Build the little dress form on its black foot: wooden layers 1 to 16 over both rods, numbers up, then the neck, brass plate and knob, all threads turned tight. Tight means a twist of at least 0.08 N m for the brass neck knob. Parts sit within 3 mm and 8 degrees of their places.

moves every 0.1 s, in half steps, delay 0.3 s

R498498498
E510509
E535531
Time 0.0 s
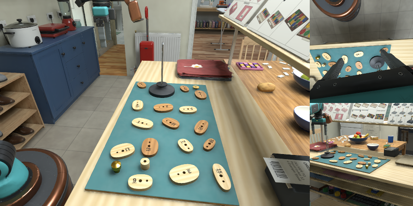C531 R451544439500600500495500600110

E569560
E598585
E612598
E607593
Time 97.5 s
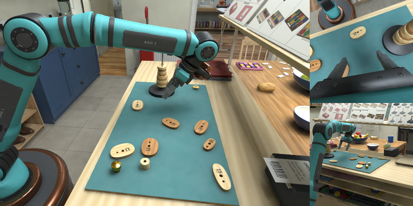C531 R511591417446584501501499600088

R509516434501418496500
R510516440500422497500
R508520451500438497500
R507520464499458498500
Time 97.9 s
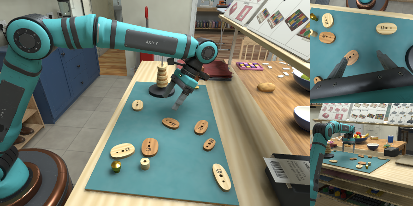C531 R514596403454585474450499587088

R502514478499478498500
hold
R499498498
hold
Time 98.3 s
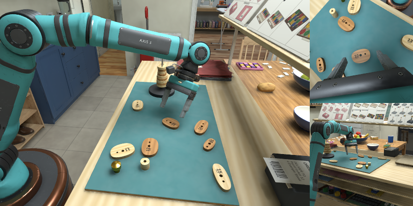C531 R515599396465586462426500568088

hold
hold
R493518494
R489538489500498500500
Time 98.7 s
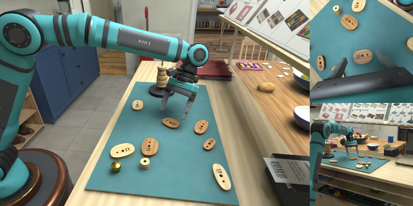C531 R515600396466586461425500566088

R489544489
R494536496
R496524500
R498516501
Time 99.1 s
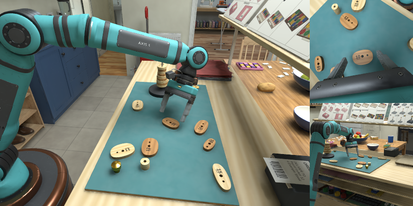C531 R514605394466586461425500566088

R497508499
hold
hold
R498496501502500499473
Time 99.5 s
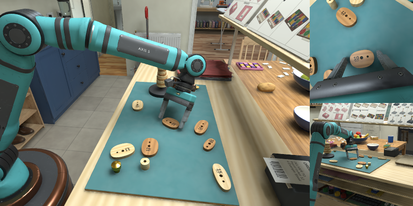C531 R514610394466586461425500566088

hold
R497496499500500500500
R499498498
hold
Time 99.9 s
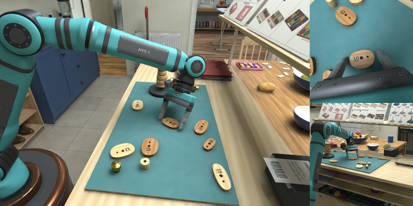C531 R514610394466586461425500566073

hold
hold
R498474501500494500500
R498450505500484500500
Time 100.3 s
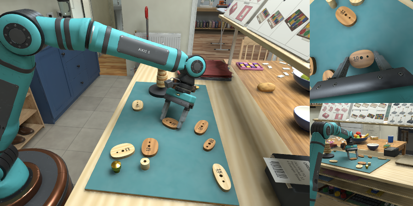C531 R514610394466586461425500566071

R499422513500464500500
R500408523499444498500
R501398535499430498500
R500392547500424500500
R500388558500422500500
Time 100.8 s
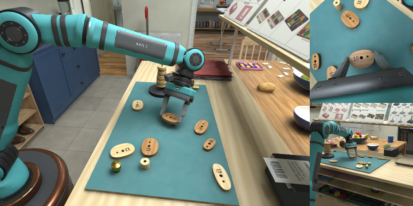C531 R514600396472586457415500553071

R500384568500422500500
R498382580500420500500
R497384588500420500500
R495390599501422498500
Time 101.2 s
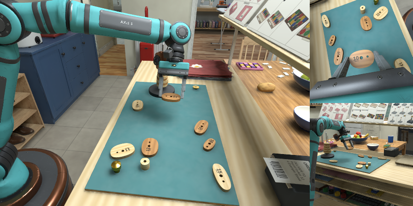C531 R514580405497586449400500505071

R494396606501422498500
R490410611501420499500
R489422613500420500500
R487438612502420499500
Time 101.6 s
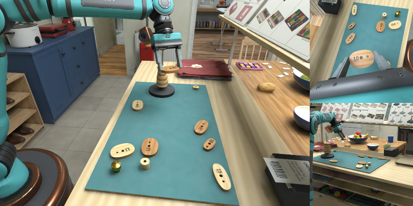C531 R514558423523586454411500454071

R486454610502422499500
R484474603502424499500
R483490596502430498500
R485508577502448498500
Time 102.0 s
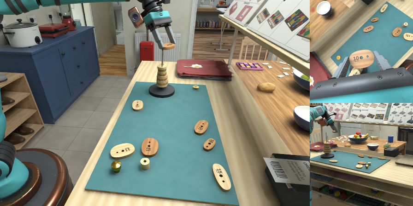C531 R512544445543586472447499415071

R488516553502468500500
R494514527502484500500
R496504509
hold
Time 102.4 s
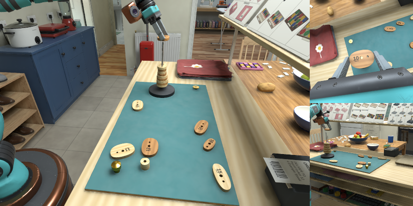C531 R509543462551585492485500401071

hold
hold
R498502500
R498506500
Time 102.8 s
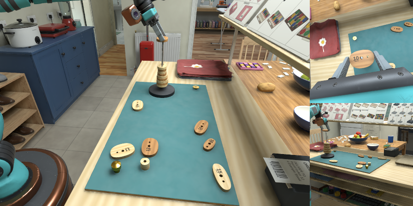C531 R509544465552585495489500401071

R498510500
R499512498
hold
hold
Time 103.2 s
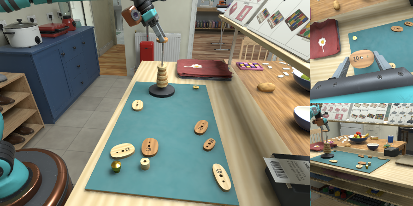C531 R509546465552586495489500401071

hold
R499514498
R499536498
R499568498
R499588498
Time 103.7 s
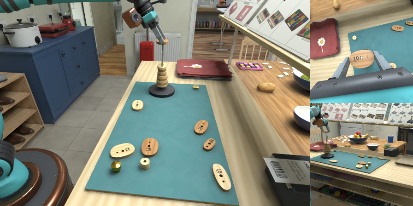C531 R509547465552586495489500401071

R499598498
R498590500
R498566500
R497542497
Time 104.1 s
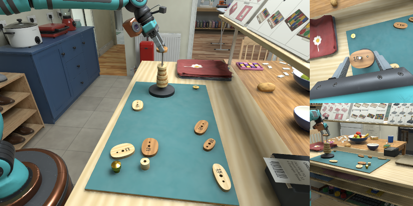C531 R509561465552585495489500401071

R497520497
R499506498500500500511
hold
hold
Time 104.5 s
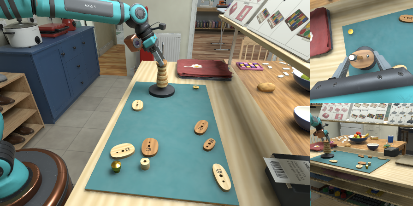C531 R509574465552586495489500401071

hold
hold
hold
R479486493
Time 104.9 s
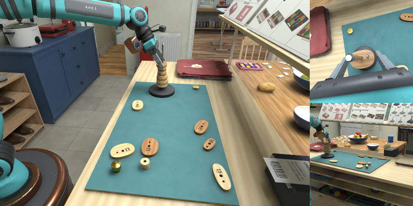C531 R509574465552586495489500401082

R459474482
R438470450
R433478418500502500500
R436492388500512500500
R446506374499522498500
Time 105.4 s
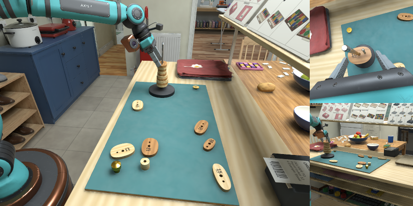C531 R503571462552585495489500401082

R454518365497536493500
R459526361497548491512
R462532359497556492500
R466538358494558492500
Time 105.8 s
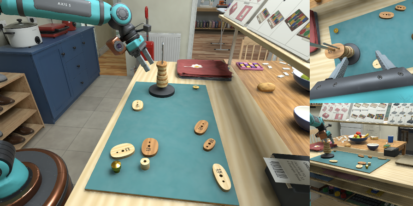C531 R492572439552584488477500403082

R468542360493558493500
R468544360492558491500
R465544360491558492500
R463544362491558493500
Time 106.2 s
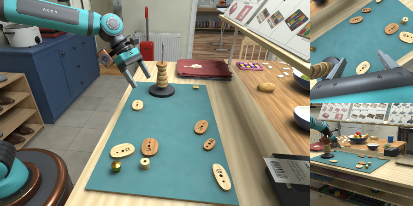C531 R486579412549581467444501417094

R464546363490556494500
R464546366489552495500
R465546368489542496500
R468544378493530498500
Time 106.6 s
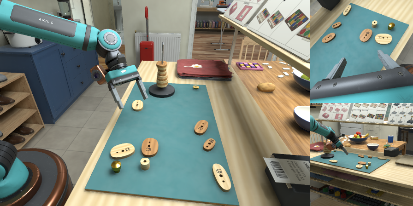C531 R478589383535576445415501447094

R476538404496516499500
R485530433
R491518465
hold
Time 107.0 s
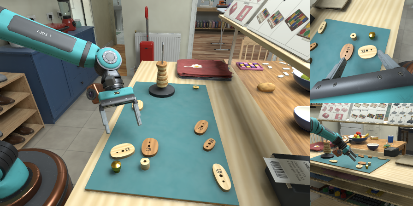C531 R473598362526573437407500462094

hold
hold
hold
hold
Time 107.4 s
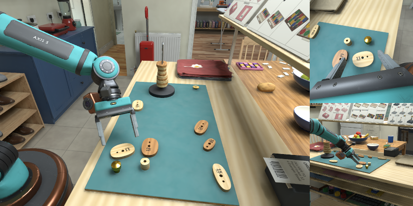C531 R473599359526573437407500462094

R499498502
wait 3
R502518494
R503536490
R502544487
R499538492
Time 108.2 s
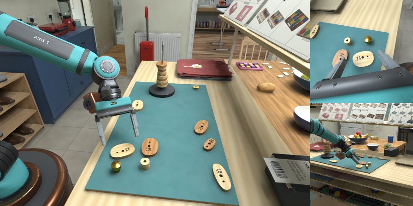C531 R473600359526573437407500462094

R498526496
R499516502
R499506502
R497502500
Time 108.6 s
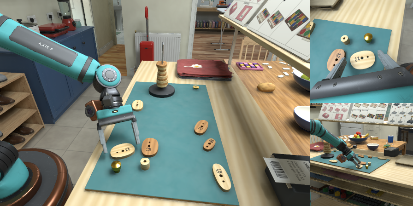C531 R473608357526573437407500462094

hold
R498498499500498500473
hold
hold
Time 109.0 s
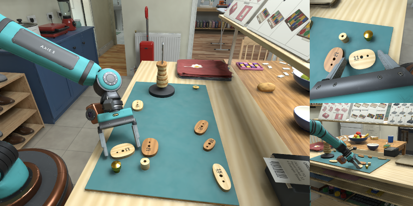C531 R473609357526573437407500462094

hold
hold
hold
R500474507
R504450518
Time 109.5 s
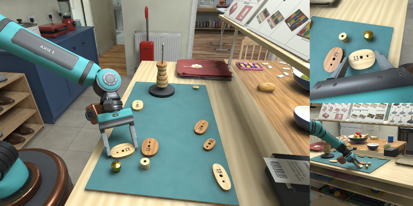C531 R473609357526573437408500462077

R513426548
R526418578500498500500
R534418603502490501500
R537422612503480500500
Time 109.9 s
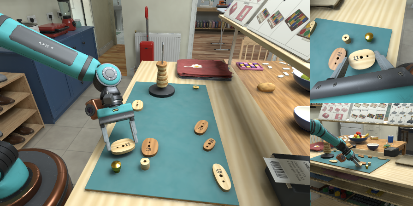C531 R474602361526573437408500462077

R537422617504468501500
R535420618506462502500
R536418618507458504500
R534418618507458505500
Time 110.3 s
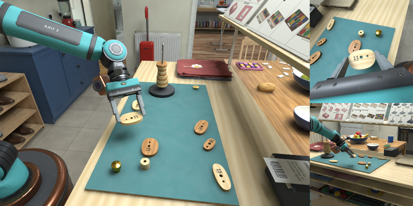C531 R481587381532574441412500452077

R533416617505458503500
R532414616504458502500
R534412614503458501500
R534414615502458499500
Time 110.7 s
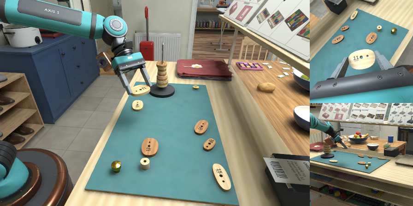C531 R488571404544577454428499430077

R535416618500456496500
R537420620498456494500
R539428624498452490500
R543440628498450490500
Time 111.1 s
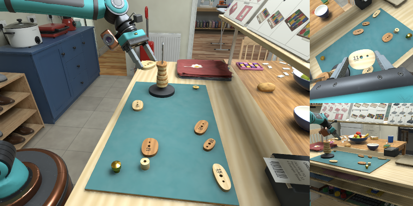C531 R495553429556577470453500412077

R543456628499454490500
R543474623500462492500
R538494598500476496500
R527506567500488498500
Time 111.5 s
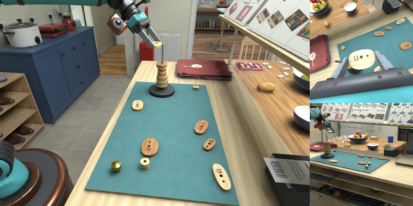C531 R503543453566574487481500402077

R514508534
hold
hold
hold
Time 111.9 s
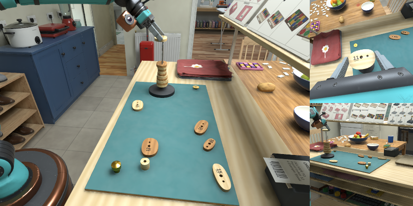C531 R508544465567573492489499401077

hold
hold
hold
R499496496
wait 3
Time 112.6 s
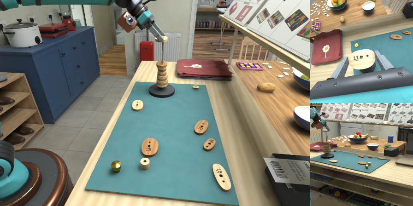C531 R508544465568573492489500401077

R498500498
R500506498
R500510498
R500512498
hold
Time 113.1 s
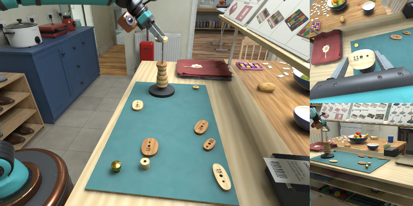C531 R508545465568573492489500401077

R498502498
hold
hold
R498512498
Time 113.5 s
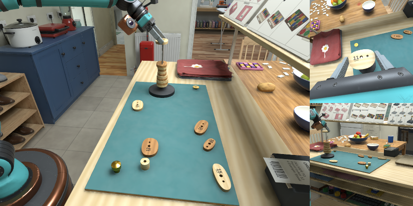C531 R509547465568573492489500401077

R498532498
R498560498
R496584497
R498594498
R496580497
